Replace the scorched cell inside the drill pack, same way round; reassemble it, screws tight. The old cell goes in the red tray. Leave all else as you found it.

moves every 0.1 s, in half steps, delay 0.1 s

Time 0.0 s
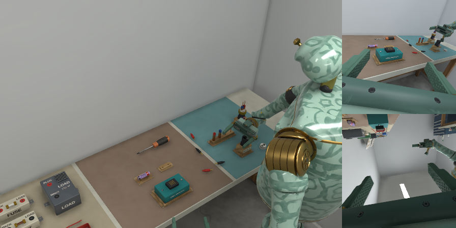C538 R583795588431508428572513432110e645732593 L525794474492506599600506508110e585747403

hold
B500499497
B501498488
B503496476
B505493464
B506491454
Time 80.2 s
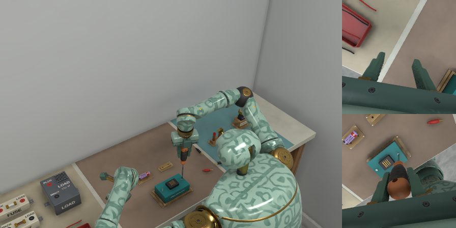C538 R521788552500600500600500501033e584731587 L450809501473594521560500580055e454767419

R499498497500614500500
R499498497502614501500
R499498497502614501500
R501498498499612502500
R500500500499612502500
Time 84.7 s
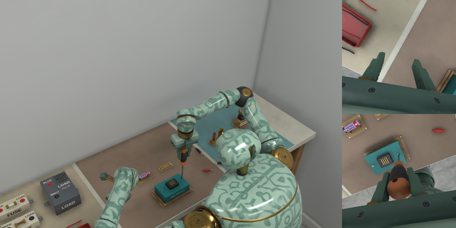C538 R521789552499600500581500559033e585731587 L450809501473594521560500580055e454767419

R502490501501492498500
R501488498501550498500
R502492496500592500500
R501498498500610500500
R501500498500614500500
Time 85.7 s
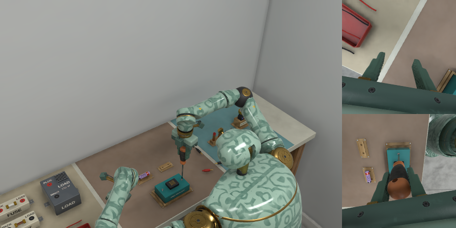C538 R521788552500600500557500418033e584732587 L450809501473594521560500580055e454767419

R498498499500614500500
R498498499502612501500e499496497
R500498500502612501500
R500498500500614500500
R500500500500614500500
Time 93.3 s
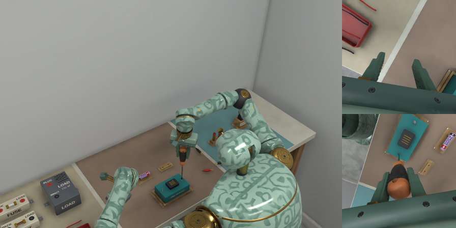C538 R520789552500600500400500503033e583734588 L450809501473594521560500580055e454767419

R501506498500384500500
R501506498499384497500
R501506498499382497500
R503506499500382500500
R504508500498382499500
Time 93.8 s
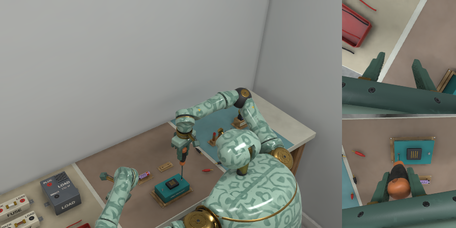C538 R520789552500600500452500413033e583732587 L450809501473594521560500580055e454767419

R504508500498384499500
R503508499501384498500
R503508499501382498500
R502508501499382497500
R504508502499384497500
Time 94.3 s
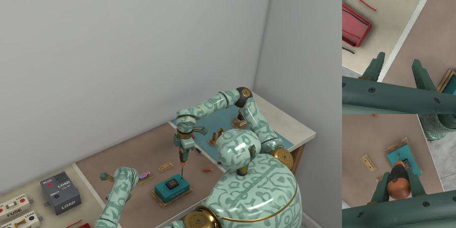C538 R521789551499600500556501417033e584731587 L450809501473594521560500580055e454767419

R504508502501384498500
R504508502501384498500
R503508503501382498500
R503508503501382498500
R501508503501384498500
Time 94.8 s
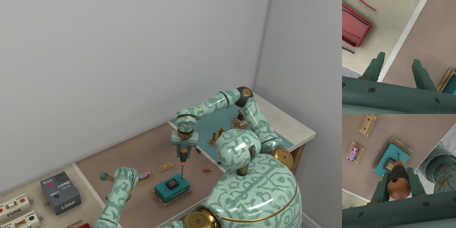C538 R521789552499600500599501511033e585731587 L450809501473594521560500580055e454767419

R501506503501390498500
R501500503501422498500
R501492503501456498500
R500484500501472498500
R501480498503478499500
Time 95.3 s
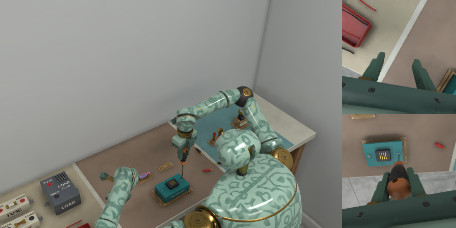C538 R521788552500600499567500574033e585729586 L450809502473594521560500580055e454767419

R501488498502486501500
hold
hold
hold
R506486501502500501500
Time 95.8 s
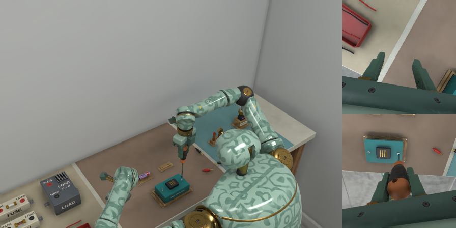C538 R521786552500600500560500580033e585728586 L450809502473594521560500580055e454767419

R515474507503500503500
R531470525506500507500
R545472547509500509500
R556476560510500511500e584486518 L509498504
R560480567510500511500 L519498511498502499513
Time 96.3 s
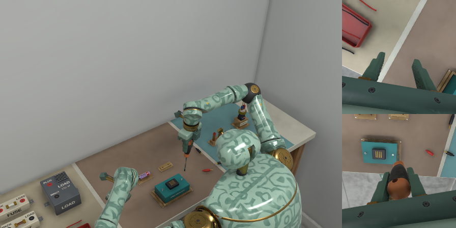C538 R528780560494600506560499580033e599725589 L450809502473594521560500580055e454767419

R563482570511500509500 L546500529496506498500
R562484572511500509500 L571500547495510496500
R562484572511500509500 L586498558495512496500
R561484569511500509500 L593498562495514496500
R552488559509502509500 L596498561496514494500
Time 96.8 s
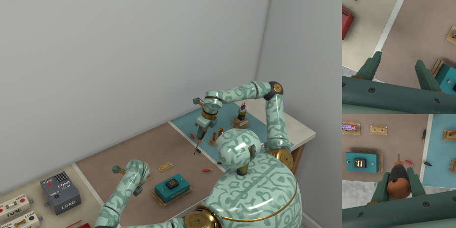C538 R545776579483597515560498580033e625729593 L467809513477595519566501575068e451766439

R540490547508502506500 L595498562496512494500
R523494528 L593498562496512494500
R508496510502500501500 L593500562494514493500
L593500562494514493500
L594500560495514496500
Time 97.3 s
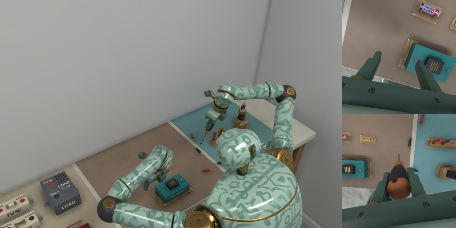C538 R552774588480596520561497579033e633731593 L492809530484597517575501566068e456765469

L584504553497512497500
L568508544500508496500
L544512529
L524512515501502498500
L510506507
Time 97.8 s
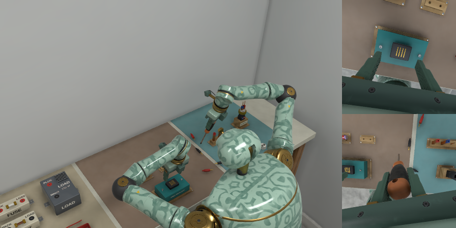C538 R552774588480596520561497579033e633731593 L510811542488598516580500560068e464766485

hold
hold
hold
hold
L499512497
L499526497
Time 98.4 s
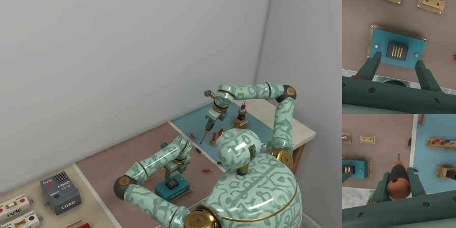C538 R552774588480596520561497579033e633731593 L511813543488598516580500560068e464767485

L496540498500502500500
L496548498
L496546498e498536495
L497536501e501530498
L499524502e502518501
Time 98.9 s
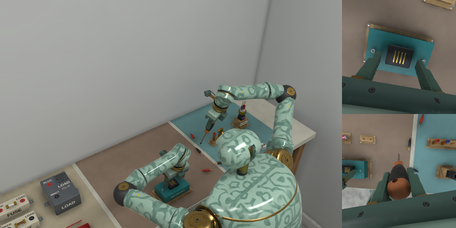C538 R552774588480596520561497579033e633732593 L510824543489598516581500559068e464775484

L500514500e502510501
L501506498
hold
hold
L501500498499500502460
L501500498499500502460
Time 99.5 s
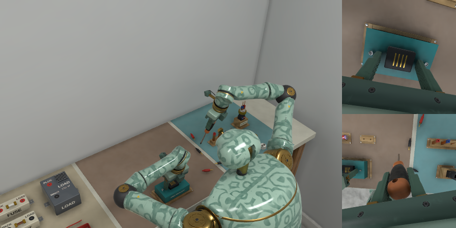C538 R552774588480596520561497579033e633732593 L510826543489598516581500559068e464776484

L500498500500500500460
L500498500500500500490
L500498500500500500490
L501494498500500500490
L501490498
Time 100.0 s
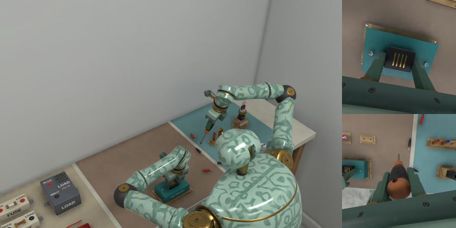C538 R552774588480596520561497579033e633732593 L510826543488598515581500559051e464776484

L501488498
L500488500
L500492500
L503496499
hold
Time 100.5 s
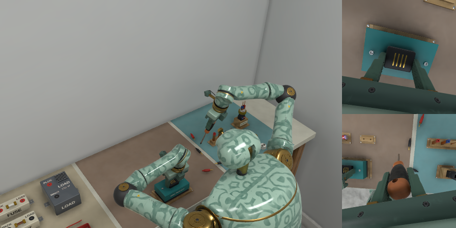C538 R552774588480596520561497579033e633732593 L510824543488598515581500559051e464775485

hold
L500490500
L498478499
L491460496
L477450492
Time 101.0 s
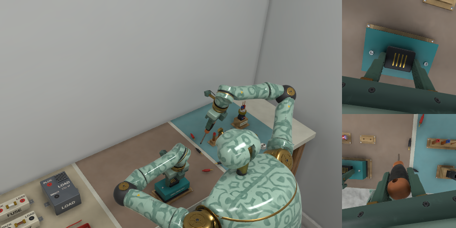C538 R552774588480596520561497579033e633732593 L510821543488598515581500559051e463772484

L447464487
L417482480
L400492475
L393496474
L393498474
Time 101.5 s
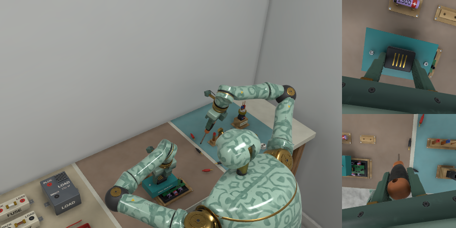C538 R552774588480596520561497579033e633732593 L490814538489598516581500559051e455768467

L393500474
L401506477
L413514478
L445536486
L475554493
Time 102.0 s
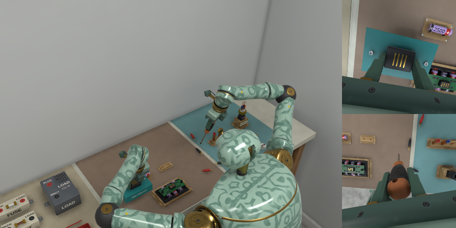C538 R552774588480596520561497579033e633732593 L464817532489598516581500559051e452770453

L493554497
L500544500
L503528499
L501514498502500501515
L501504498
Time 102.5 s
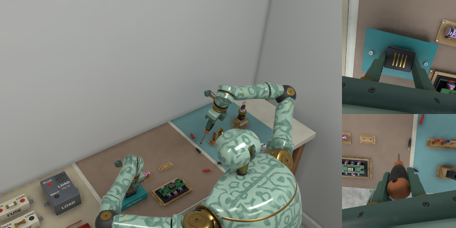C538 R552774588480596520561497579033e633732593 L462829531488598516581500559053e452776452

hold
L502500501
hold
hold
hold
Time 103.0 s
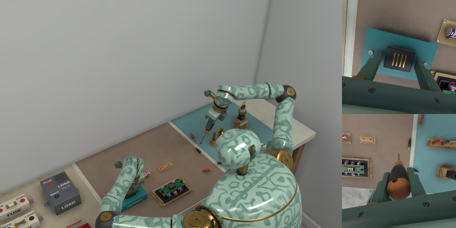C538 R552774588480596520561497579033e633732593 L462829531488598516581500559066e452776452

L501484498
L503468499
L508452501
L523446504502500501480
L555458509503500503500
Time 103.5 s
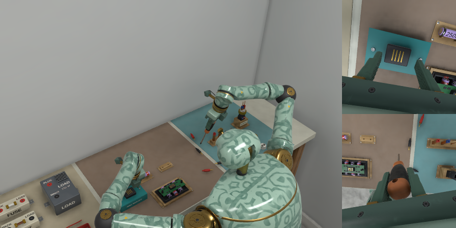C538 R552774588480596520561497579033e633732593 L464820532488598517581500559065e452771453

L585474516505500504500
L602482522508500506500
L610488523508500506500
L613490522509500504500
L611490521509500504500
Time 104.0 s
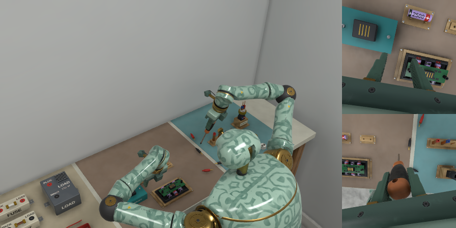C538 R552774588480596520561497579033e633732593 L491815538483596523581500559046e456769468

L601496519506502505500e535502577
L589502516505502504500e537498569
L561508510504500502500e527492547
L531510505e515492524
L511508500e504498506
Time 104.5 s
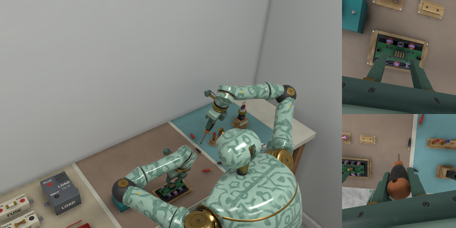C538 R552774588480596520561497579033e633732593 L511817542479594527581501559046e463768484

hold
hold
hold
hold
hold
L500510500
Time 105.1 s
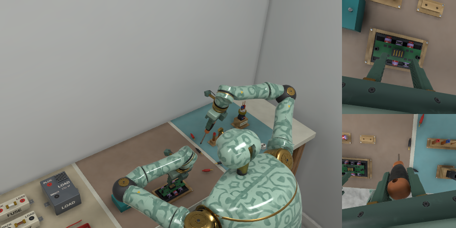C538 R552774588480596520561497579033e633731593 L511817542480594528581500559046e464768484

L497522503
L496536505e500514500
L493544506e500510500
L495542506e497514497
L496534505e501518498
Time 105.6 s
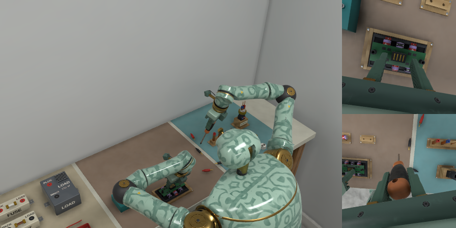C538 R552774588480596520561497579033e633731593 L510827543480594527581500559046e463771484

L499524502e502514501
L501514498
hold
L500500500
L500498500500500500460
